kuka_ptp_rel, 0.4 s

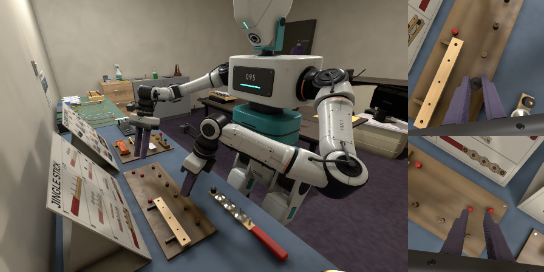R joints 60 46 -57 101 -116 86 23, 541 -215 882, 29 13 -95, 40 -91 0, 28. L joints 56 34 -61 107 -117 83 3, 478 66 858, 20 -32 -93, -86 -51 -1, 20. Torso joints 346. Base. Camera 716 539 1283, -50 -76 -40, -83 56 -1

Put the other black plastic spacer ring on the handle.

L: PTP_REL {A1 -5.73, A2 17.44, A3 4.31, A4 11.43, A5 7.90, A6 -3.47, A7 -10.30}
L: GRIP(9.9)
